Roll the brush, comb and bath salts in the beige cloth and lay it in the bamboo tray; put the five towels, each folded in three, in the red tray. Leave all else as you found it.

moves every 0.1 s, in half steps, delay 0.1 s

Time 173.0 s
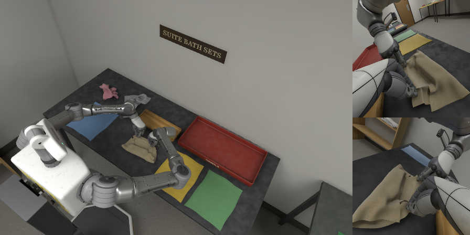C550 R472847473498600496416501555000t519552633i516567635m507549568r489546560e513777380 L443846492491599486416500555000t517458636i518444636m507452568r489453560e346785490

R484488473521500487500t502523488 L477484472525500482500t504471489
R484490473522500485500t502523488 L477488472525500482500t504471489
R484492473522500485500t502523488 L478492471524500484500t504471489
R484496473522500485500t502523488 L478496471524500484500t504471489
R484500473521500487500t502523488 L478498474525500482500t504471489
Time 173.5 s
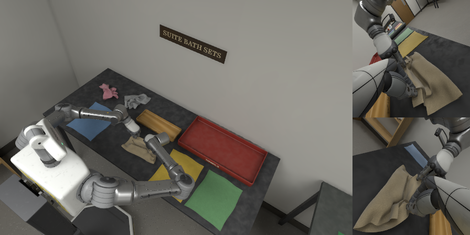C550 R468844467512598517416500555000t519552633i516567635m507549568r489546560e517780366 L438842485507599511416500555000t517458636i518444636m507452568r489453560e327789488

R484502473521500487500t502523488 L480500475525500482500t504471489
R485502475522500485500t502523488 L481502474525500482500t504471489
R487504473521500484500t502523488 L481502474525500482500t504471489
R485504475519500485500t502523488 L481502474524500484500t504471489
R485504478518500487500t502523488 L481504476522500485500t504471489
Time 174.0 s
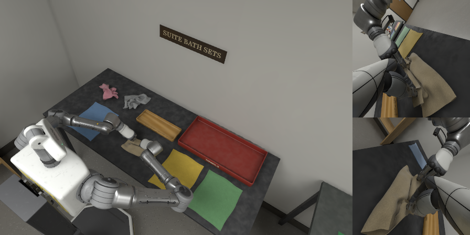C550 R464844461523591536416500555000t519552633i516568635m507549568r489546560e514790353 L434842479522592532417501555000t517458636i518444636m507452568r489453560e316798480

R488504480518500487500t502523489 L483504478521500487500t504471489
R491504483515500490500t502523489 L485506481520500488500t504471489
R493504485514502491500t502523488 L488506483515498490500t504471489
R494504486511502491500t502523488 L490504488513498493500t504471489
R494504489508500494500t502523488 L491502489511500494500t504471489
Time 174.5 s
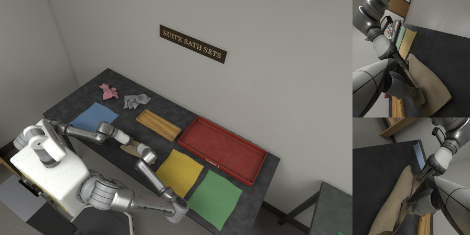C550 R462844458530583547416500555000t519552633i516568635m507549568r489546560e510797346 L432843475531584545416501555000t517458636i518443636m507452568r489453560e310805473

R496502493507500496500t502523488 L493504493508500494500t504471489
R496502493504500496500t502523488 L494504494507500496500t504472489
R497502494503500497500t502523488 Lt504472489
Rt502523488 L497500497t504472489
Rt502523488 Lt504472489
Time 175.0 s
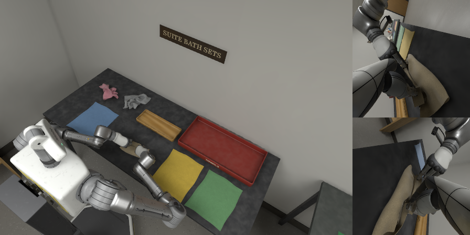C550 R461845456534579552416500554000t519552633i516568635m507549568r489546560e507801342 L431844473534579551417500555000t517458636i518443636m507452568r489453560e308809468

Rt502523488 Lt504472489
Rt502523488 Lt504472489
Rt502523488 Lt504472489
Rt502523488 Lt504472489
Rt502523488 Lt504472489
Rt502523488 Lt504472489
Rt502523488 Lt504472489
Rt502523488 Lt504472489
Rt502523488 Lt504472489
Rt502523488 Lt504472489
Rt502523488 Lt504472489
Rt502523488 Lt504472489
Rt502523488 Lt504472489
Rt502523488 Lt504472489
Rt502523488 Lt504472489
Rt502523488 Lt504472489
R500498497t502523488 L496498499501500499500t504472489
R498500496501502499500t502523488 L496500496t504472489
R497500492503502497500t502523488 L494502494504500498500t504472489
R493500487504500496500t502523488 L491502492506500497500t504472489
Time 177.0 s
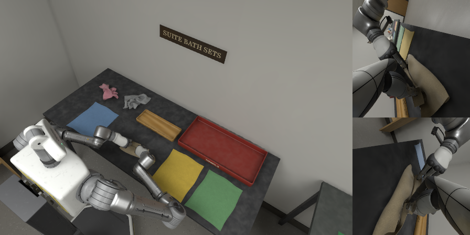C550 R461845456534578552416500555000t519552633i516568635m507549568r489546560e506802341 L430844473535578552417501555000t517457636i518443636m507452568r489453560e307810467

R491500483507500496500t502523488 L488504486507500496500t504472489
R488502480507500496500t502523488 L487504482507498496500t504472489
R487502479508500494500t502523488 L485506481507498496500t504472489
R487504479508500494500t502523488 L484504482508500494500t504472489
R488504478508500494500t502523488 L484506482508500494500t504472489
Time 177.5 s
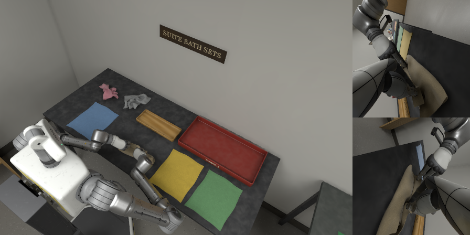C550 R459845452537574557416500555000t519552633i516568635m507549568r489546560e503806336 L428845470537574556416500555000t517457636i518443636m507452568r489453560e304813461

R488502478508502494500t502523488 L485506483508500494500t504472489
R490502479508502494500t502523489 L488506483510500496500t504472489
R490504479510500493500t502522489 L487506482510500496500t504472489
R488504480508500491500t502522489 L488504483508500494500t504472489
R487504479507502493500t502523488 L487504485508498494500t504472489
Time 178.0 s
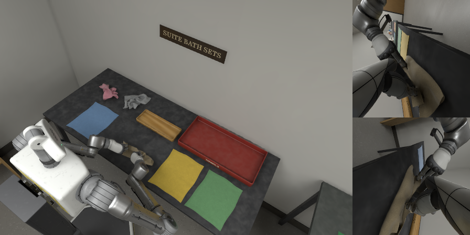C550 R456846447540567562416500555000t519552633i517568635m507549568r489546560e497810327 L425846465541568561417500555000t517457636i518443636m507452568r489453560e299817453

R490504482507500496500t502523488 L487504488507498496500t504472489
R493504485507500496500t502523488 L490504490507500496500t504472489
R496504490t502523489 L493502493t504472489
R496502493t502523488 Lt504472489
R498500496501502499500t502523488 L497502497501500499500t504472489
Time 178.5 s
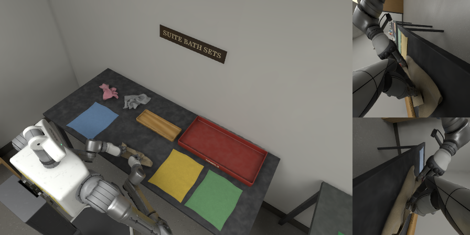C550 R453846443543562566416500555000t519552633i517569635m507549568r489546560e491814321 L423846462544562565417501555000t517457636i518443636m507452568r489453560e296820446

R500500497t502523488 Lt504472489
Rt502522488 L497500500t504472489
Rt502523488 Lt504472489
Rt502522489 Lt504472489
Rt502522489 Lt504472489
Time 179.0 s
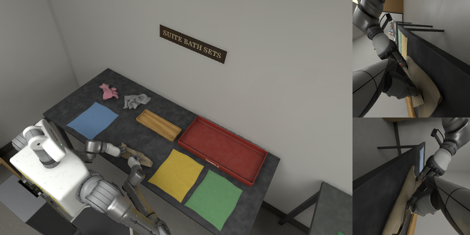C550 R453847443544561566417500555000t519552633i517569635m507549568r489546560e490815320 L423846462544561565417501555000t517457636i518443636m507452568r489453560e295820445

Rt502522489 Lt504472489
R499498499500500500500t502523489 Lt504472489
Rt502523489 Lt504472489
Rt502523488 Lt504472489
Rt502523488 Lt504472489
Rt502523488 Lt504472489
Rt502523488 Lt504472489
Rt502523488 Lt504472489
Rt502523488 Lt504472489
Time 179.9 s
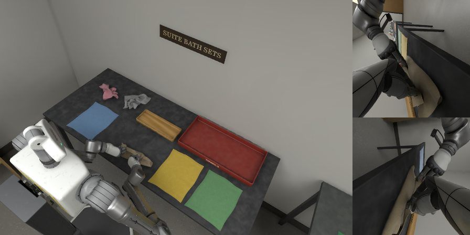C550 R453847443543561566416500555000t519553633i517569635m507549568r489546560e490814320 L423846462544561565417501555000t517457636i518443636m507452568r489453560e295820445

Rt502523488 Lt504472489
Rt502523488 Lt504472489
Rt502523488 Lt504472489
Rt502523488 Lt504472489
Rt502523488 Lt504472489
Rt502523488 Lt504472489
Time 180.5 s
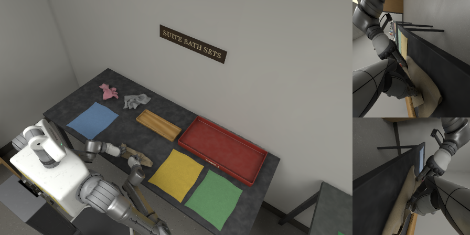C550 R453847443543561566416500555000t519553633i517569635m507549568r489546560e490815320 L423846462544561565417501555000t517457636i518443636m507452568r489453560e295820445

Rt502523488 Lt504472489
Rt502523488 Lt504472489
Rt502523488 Lt504472489
Rt502523488 Lt504472489
Rt502523488 Lt504472489
Rt502523488 Lt504472489
Rt502523488 Lt504472489
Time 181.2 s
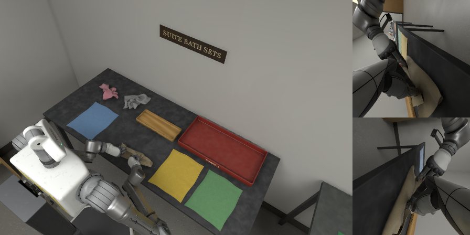C550 R453847443543561566416500555000t519553633i517569635m507549568r489546560e490815320 L423846462544561565417501555000t517457636i518443636m507452568r489453560e295820445

Rt502523488 Lt504472489
Rt502523488 Lt504472489
Rt502523488 Lt504472489
Rt502523488 Lt504472489
Rt502523488 Lt504472489
Rt502523488 Lt504472489
Rt502523488 Lt504472489
Rt502523488 Lt504472489
Rt502523488 Lt504472489
Rt502523488 Lt504472489
Rt502523488 Lt504472489
Rt502523488 Lt504472489
Rt502523488 Lt504472489
Rt502523488 Lt504472489
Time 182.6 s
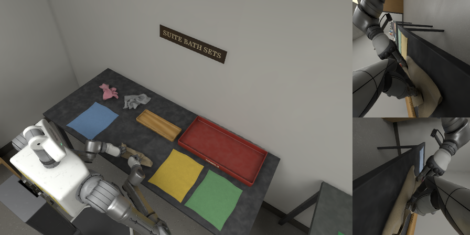C550 R453847443543561566416500555000t519553633i517569635m507549568r489546560e490815320 L423846462544561565417501555000t517457636i518443636m507452568r489453560e295820445

Rt502523488 Lt504472489
Rt502523488 Lt504472489
Rt502523488 Lt504472489
Rt502523488 Lt504472489
Rt502523488 Lt504472489
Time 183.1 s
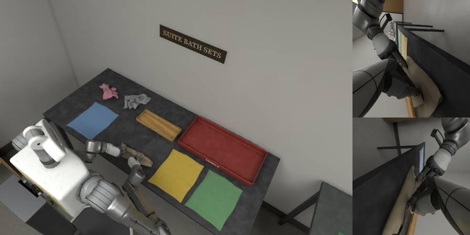C550 R453847443543561566416500555000t519553633i517569635m507549568r489546560e490815320 L423846462544561565417501555000t517457636i518443636m507452568r489453560e295820445

Rt502523488 Lt504472489
Rt502523488 Lt504472489
Rt502523488 Lt504472489
Rt502523488 Lt504472489
Rt502523488 Lt504472489
Rt502523488 Lt504472489
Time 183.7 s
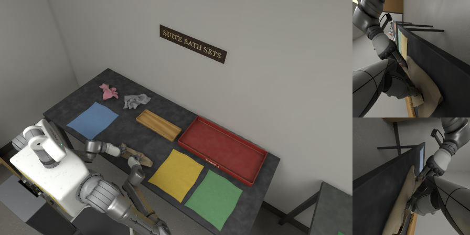C550 R453847443543561566416500555000t519553633i517569635m507549568r489546560e490815320 L423846462544561565417501555000t517457636i518443636m507452568r489453560e295820445

Rt502523488 Lt504472489
Rt502523488 Lt504472489
Rt502523488 Lt504472489
Rt502523488 Lt504472489
Rt502523488 Lt504472489
Rt502523488 Lt504472489
Rt502523488 Lt504472489
Rt502523488 Lt504472489
Rt502523488 Lt504472489
Rt502523488 Lt504472489
Rt502523488 Lt504472489
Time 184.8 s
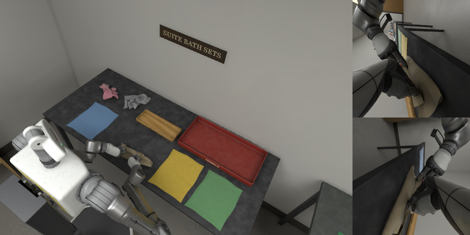C550 R453847443543561566416500555000t519553633i517569635m507549568r489546560e490815320 L423846462544561565417501555000t517457636i518443636m507452568r489453560e295820445

Rt502523488 Lt504472489
Rt502523488 Lt504472489
Rt502523488 Lt504472489
Rt502523488 Lt504472489
Rt502523488 Lt504472489
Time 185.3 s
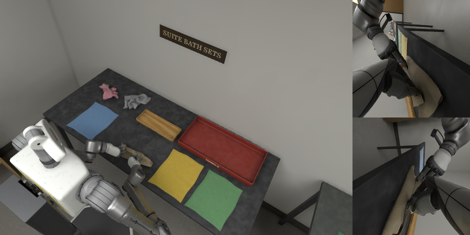C550 R453847443543561566416500555000t519553633i517569635m507549568r489546560e490815320 L423846462544561565417501555000t517457636i518443636m507452568r489453560e295820445

Rt502523488 Lt504472489
Rt502523488 Lt504472489
Rt502523488 Lt504472489
Rt502523488 Lt504472489
Rt502523488 Lt504472489
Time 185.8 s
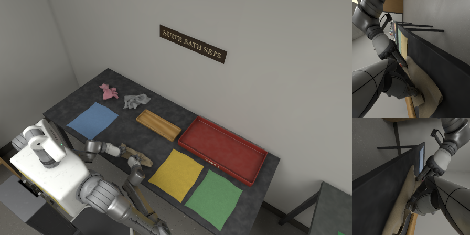C550 R453847443543561566416500555000t519553633i517569635m507549568r489546560e490815320 L423846462544561565417501555000t517457636i518443636m507452568r489453560e295820445

Rt502523488 Lt504472489
Rt502523488 Lt504472489
Rt502523488 Lt504472489
Rt502523488 Lt504472489
Rt502523488 Lt504472489
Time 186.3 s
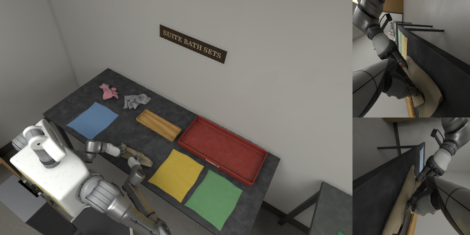C550 R453847443543561566416500555000t519553633i517569635m507549568r489546560e490815320 L423846462544561565417501555000t517457636i518443636m507452568r489453560e295820445

Rt502523488 Lt504472489
Rt502523488 Lt503472489
Rt502523488 Lt503472489
Rt502523488 Lt503472489
Rt502523488 Lt504472489
Rt502523488 Lt504472489
Rt502523488 Lt503472489
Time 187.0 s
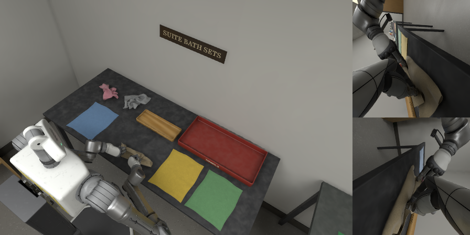C550 R453847443543561566416500555000t519553633i517569635m507549568r489546560e490815320 L423846462544561565417501555000t517457636i518443636m507452568r489453560e295820445

Rt502523488 Lt503472489
Rt502523488 Lt503472489
Rt502523488 Lt503472489
Rt502523488 Lt503472489
Rt502523488 Lt503472489
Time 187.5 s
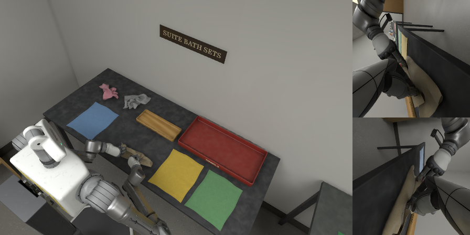C550 R453847443543561566416500555000t519553633i517569635m507549568r489546560e490815320 L423847462544561565417501555000t517457636i518443636m507452568r489453560e295820445

Rt502523488 Lt503472489
Rt502523488 Lt503472489
Rt502523488 Lt503472489
Rt502523488 Lt503472489
Rt502523488 Lt503472489
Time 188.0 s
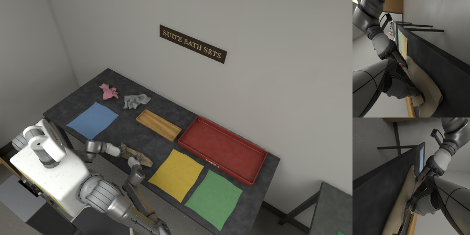C550 R453847443543561566416500555000t519553633i517569635m507549568r489546560e490815320 L423847462544561565417501555000t517457636i518443636m507452568r489453560e295820445

Rt502523488 Lt503472489
Rt502523488 Lt503472489
Rt502523488 Lt503472489
Rt502523488 Lt503472489
Rt502523488 Lt503472489
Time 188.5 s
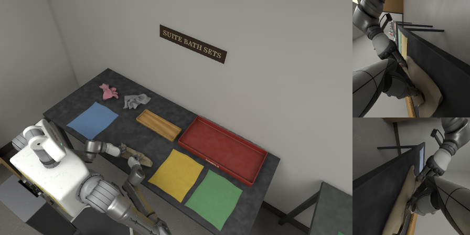C550 R453847443543561566416500555000t519553633i517569635m507549568r489546560e490815320 L423847462544561565417501555000t517457636i518443636m507452568r489453560e295820445

Rt502523488 Lt503472489
Rt502523488 Lt503472489
Rt502523488 Lt503472489
Rt502523488 Lt503472489
Rt502523488 Lt503472489
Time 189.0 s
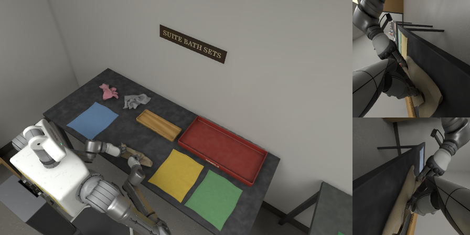C550 R453847443543561566416500555000t519553633i517569635m507549568r489546560e490815320 L423847462544561565417501555000t517457636i518443636m507452568r489453560e295820445

Rt502523488 Lt503472489
Rt502523488 Lt503472489
Rt502523488 Lt503472489
Rt502523488 Lt503472489
Rt502523488 Lt503472489
Rt502523488 Lt503472489
Rt502523488 Lt503472489
Rt502523488 Lt503472489
Rt502523488 Lt503472489
Rt502523488 Lt503472489
Rt502523488 Lt503472489
Rt502523488 Lt503472489
Rt502523488 Lt503472489
Rt502523488 Lt503472489
Rt502523488 Lt503472489
Rt502523488 Lt503472489
Rt502523488 Lt503472489
Rt502523488 Lt504472489
Rt502523488 Lt503472489
Rt502523488 Lt503472489
R500500497503500497500t502523488 L496500499504498498500t504472489
R500502494508500494500t502523488 L494502497508498497500t504472489
R498502493514500491500t502523488 L493502493514500491500t504472489
R497504492518500487500t502523488 L491502492518500487500t503472489
R497506492522502485500t502523488 L490504490522498485500t503472489
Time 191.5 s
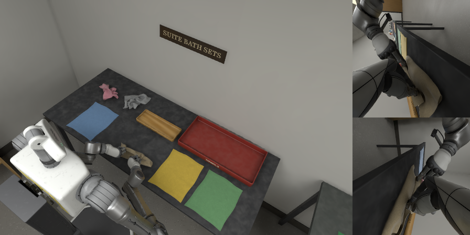C550 R453847443545556569416500554000t519553633i517569635m507549568r489546560e487816317 L423847461546556569417500555000t517457636i518443636m507452568r489453560e294822440

R497506492522502485500t502523488 L490506490522498485500t503472489
R498506493522500485500t502523488 L490506490522500485500t503472489
R498504493521500484500t502523488 L490504493522500485500t503472489
R498504493517502488500t502523488 L491504495518500490500t503472489
R500504494510502493500t502523488 L493504496511498494500t503472489
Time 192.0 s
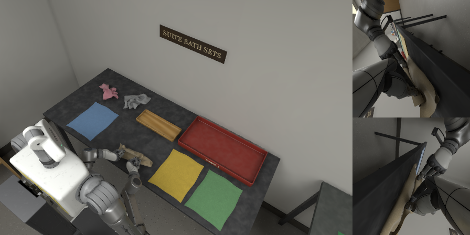C550 R452847442551536578416500554000t519553633i517569635m507549568r489546560e469823307 L421847459552536577417501555000t517457636i518443636m507452568r489453560e291827420

Rt502523488 Lt503472489
Rt502523488 Lt503473489
Rt502523488 Lt503473489
Rt502523488 Lt503473489
Rt502522488 Lt503473489
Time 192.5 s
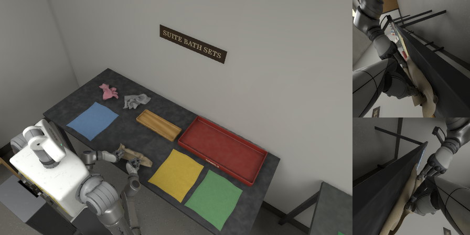C550 R452847441552531580416500555000t519553633i517569635m507549568r489546560e462825304 L421847459552531579416500555000t517456636i518442636m507452568r489453560e291828414

Rt502522488 Lt503473489
Rt502523488 Lt503473489
Rt502523489 L497500503500500500500t503473489
Rt502523489 Lt503473489
Rt502523489 Lt503473489
Rt502523488 L497498500t503473489
Rt502523488 Lt503473489
Rt502523488 Lt503473489
Rt502522488 Lt503473489
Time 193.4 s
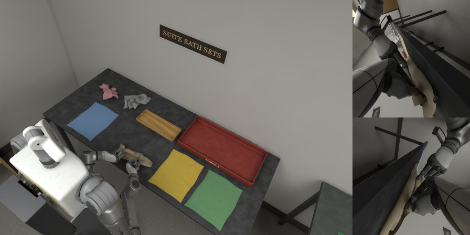C550 R452847441552531580416500555000t519553633i517569635m507549568r489546560e462825304 L421847459552531579417500555000t517456636i518442636m507452568r489453560e291828414

Rt502522488 Lt503473489
Rt502522488 Lt503473489
Rt502523489 Lt503473489
Rt502519490i504475491m500500501r500500501 Lt503476490i505524490
Rt499503497i502486496m500499505r500499504 Lt501491495i502510496m500501504r500502504
Rt496483501i500500499m500498510r500498509 Lt498509498i499490499m500501509r500503507
Rt496475501i500506500m500499507r500499508 Lt497516498i498480500m500500509r500502506
Rt496475501i499508501r500499506 Lt497518499i499483498m500500505r500501506
Rt497486500i499506501m500500502r500499504 Lt498512500i499490499m500500502r500501505
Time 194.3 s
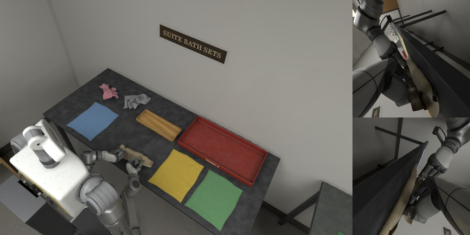C550 R452847441552531579416500555009t516534634i517571635m507547576r489544569e462825304 L420847459552531579416500555010t516467634i516429636m507452577r489456567e291828414

Rt499496500m500500502r500499502 Lt499504501i500499500m500500502
Rm500500502 Lr500500502
Rm500500502 Lt500494500i500501500m500500502
Rm500500502 Lt501488498i501506499m500500499r500499498
Lt501490498m500500496r500500497
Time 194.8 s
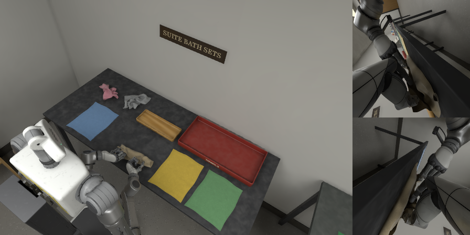C550 R452847441552531579417500555019t515526634i516575635m507547579r489543571e462825304 L420847459552531579416500555017t515472634i516425635m507453579r489457571e291828414

R497498497t500505499i501495499r500500499 Lt500495499i500503499r500500497
Rt500509498i501491498m500500497r500500497 L497498497m500500497r500500497
R497498494t501511498i502489498 L496498493t499501501i499498501
R494498492t500507499i501493499m500500496r500500497 L494498492t500502501i500498501
R493498487t499501500i500499500m500500497r500500497 L493498490m500500501
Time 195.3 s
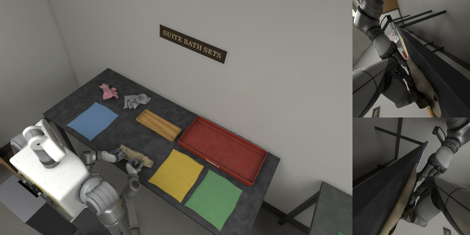C550 R452847440552531579417500555005t516535632i518566633m507546577r489543569e462825304 L420847458552531579416500555009t516465634i516428635m507453575r489456567e290828413

R491496486t498490502i498510502m500500502r500500503 L490496488t499500500r500500501
R488496483t498490502m500500502 L487496482m500500502r500500502
R485496481 L485498478
R484496476m499500502 L484496476501500499500m499500502
R484496476 L484496476t499507500i499499500m499500502r500500503
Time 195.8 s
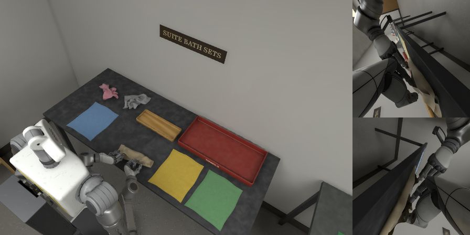C550 R449847436552531579416500555018t515527634i516575635m507546577r489543571e458824299 L417847454552531579416500555010t516466634i517427635m507453577r489456568e287827408

R484496476m500500502 L485496478t499508500i500498500m500500502
R487496482m500501502 L488496480i499498500m500500502
R491498486 L491498486m500500502
R494498492 L494498492
hold
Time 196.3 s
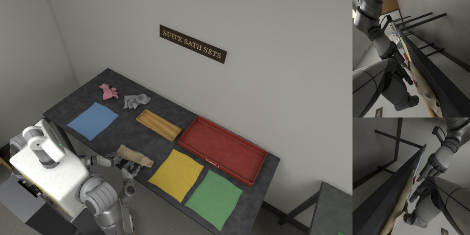C550 R446846432552531579416500555019t515526634i516575635m507547580r489543571e455823295 L414846449552531580416500555018t515473634i516425635m507453580r489456571e285826403

hold
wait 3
L501500501
L501502501
hold
hold
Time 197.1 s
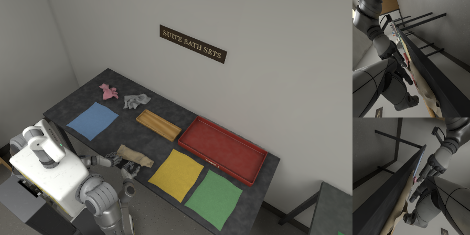C550 R446846431552531579417500555019t515526634i516575635m507547580r489543571e455823295 L414846450552531580416500555018t515473634i516425635m507453580r489456571e285827403

hold
Ri500501500
Rt499493501i501509502m500499509r500499504
Rt497480502i501521502m498512534r499500524
Rt496473500i504530500m497535549r498526553
Rt496474498i507526498m499555542r498556554
Rt497481497i507516497m502548521r500567533
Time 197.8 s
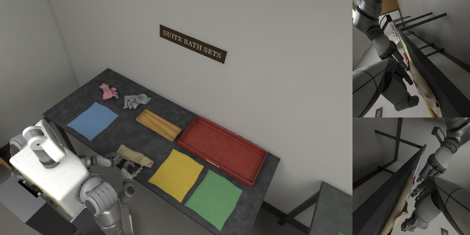C550 R446846431552531579417500555076t510500635i520606636m504579630r487566624e455823295 L414846450552531580416500555018t515473634i516425635m507453580r489456571e285827403

Rm502528505r501540508
Rm501516500r502517498
Rr501508499
hold
R499498499501500501500r500504500 L497496500499500499500
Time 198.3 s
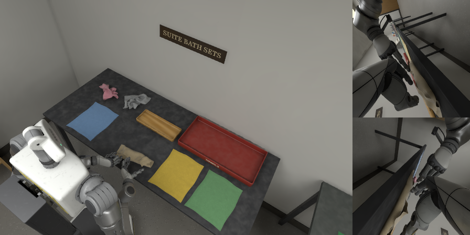C550 R446846431552531579416500555104t509490633i524610636m506612635r489611632e455823295 L414846450552531580416500555018t515473634i516425635m507453580r489456571e285827403

R499494501500504503500 L493494504497498497500
R497488503499506507500 L487490507494496497500
R497484506497508509500 L483488509493494496500
R496484507496510510500 L480486512490494493500
R495480509496512513500 L478482515487492490500
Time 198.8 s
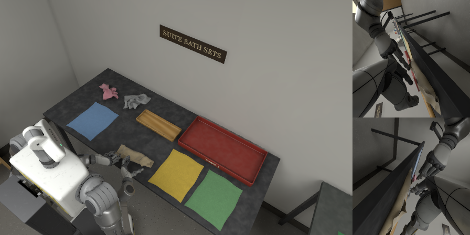C550 R446844432554535576419497559104t509490633i524610636m506612635r489613631e455824296 L412844451551533580415505552018t515473634i516425635m507453580r489456571e284826402

R495474511495516517500 L474478519486490489500
R496470513495518520500 L469474523484488488500
R495470514493520524500 L465472528481486485500
R493468516492524526500 L463470531478484485500
R492468517491526527500 L464470532477484484500
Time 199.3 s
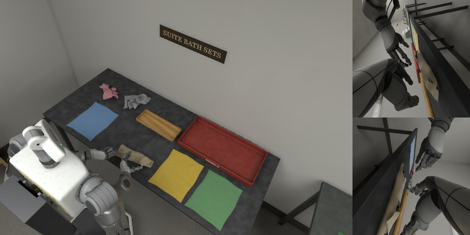C550 R445838435558549565431487571104t509490633i524610636m506613635r489613631e452827302 L404839458547540579412523541018t515473634i516425635m507453580r489456571e279823398

R493470519492526528500 L465472533477484484500
R495474520492526528500 L467474532476482482500
R495480520492526528500 L468476530476482482500
R493484519491526527500e449520559 L472478529477482484500
R495488517491526527500e470516560 L474482527477484484500
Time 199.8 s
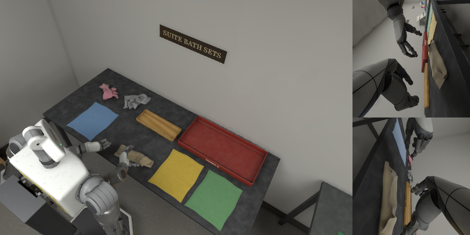C550 R443833440555570545457478588104t509490633i524610636m506613635r489613631e437835318 L394832467542551575413545518018t515473634i516425635m507453580r489456571e277821392

R496492518492526528500e497512564 L477484527477484484500
R498496520492524528500e514510563 L478486529477482484500
R496496521492524528500e523506566 L481486529477482484500
R496496518491526527500e526502566 L482488530477482484500
R496498518491526527500e528500563 L482488530477484484500
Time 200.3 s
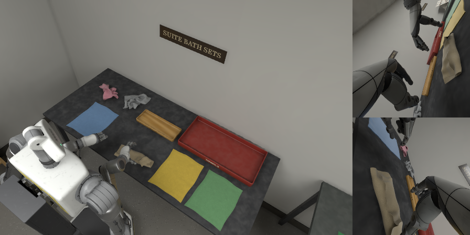C550 R442832445545585529482477596104t509490633i524610636m506613635r489613631e439837332 L389829474541560569419559497018t515473634i516425635m507453580r489456571e279822388

R496502518492526528500e528498560 L484488531477484484500
R496502518492526528500e530496559 L485488533477482484500
R496504518492524528500e530492556 L488488533477482484500
R498506520492524526500e527492550 L492488531477484484500
R498508517492524526500e518492545 L494490530478484485500
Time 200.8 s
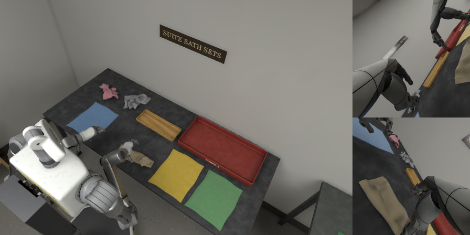C550 R440834449527595513510484598104t509490633i524610636m506613635r489613631e446836347 L385827483541568561432567471018t515473634i516425635m507453580r489456571e285825387

R496508516493522524500e514492538 L494494527480486486500
R497508514493518521500e518492531 L495494526481486488500
R497510511495516520500e518492525 L496494521484488488500
R499510510496514516500e512496520 L500496517487490490500
R500508506496512513500e506496514 L500498514490492493500
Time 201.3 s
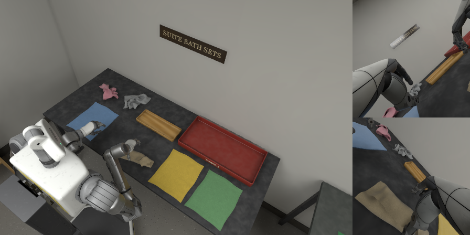C550 R439837453509600504530494595104t509490633i524610636m506613635r489613631e450834357 L384826490544573553445568452018t515473634i516425635m507453580r489456571e292829388

R500506506497510511500e509496511 L500496511491494495500
R499506504497508509500e513496510 L499498507493494496500
R500506503499506507500e516496507 L500498506496496496500
L500498503497496497500
R500500500
